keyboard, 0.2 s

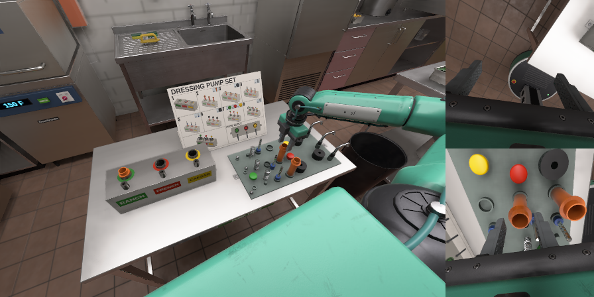R 258 536 501, -1 100 0, 38 1 -92, 43. L -529 374 94, 0 100 0, 74 0 67, 110. Base. Head -27 48. Camera 650, 0 75 66, 100 0 0

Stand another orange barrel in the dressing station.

R> f8
